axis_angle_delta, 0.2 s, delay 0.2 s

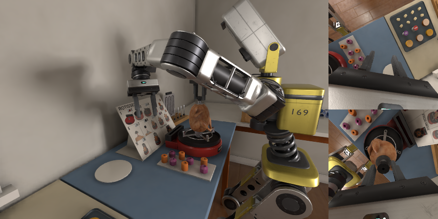R 327 -33 289, 0 0 -100, 92 -40 0, 43. L 394 344 289, -32 25 -91, 62 78 0, 48. Base. Camera 63 768 435, 51 -83 -24, -86 -51 -3

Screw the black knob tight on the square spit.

right position: 0.0 0.0 0.0; rotation: -0.16 -0.09 0.98 0.4; gripper: 0.3
left position: 0.0 0.0 0.0
base: 0.0 0.0 0.0
